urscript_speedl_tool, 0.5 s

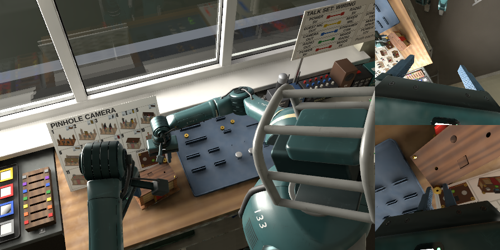R -110 1126 748, 0 100 0, -98 0 -20, 27. L -140 659 299, 0 100 0, -28 0 -96, 110. Base. Camera 1226, -1 77 63, 100 2 0

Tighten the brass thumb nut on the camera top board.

speedl(in_tool([0.001, 0.002, -0.001, 0.00, -0.01, -2.02]), a=5) # right
rq_move(193) # right
speedl(in_tool([0.000, 0.000, 0.000, 0.00, 0.00, 0.00]), a=5) # left
rq_move(0) # left
set_base([0.000, 0.000, 0.000])
